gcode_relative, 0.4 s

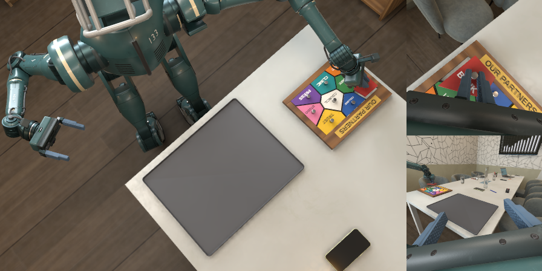R 263 -321 1025, 68 73 -7, 71 -64 28, 110. L 497 685 836, 38 47 -80, 77 -64 -1, 12. Base. Camera 829 -30 2271, -29 7 -95, 46 88 -8

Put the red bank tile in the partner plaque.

T2 G91 G1 X-2.7 Y15.5 Z-19.3 A-0.3 B0.1 C1.0 S7.4
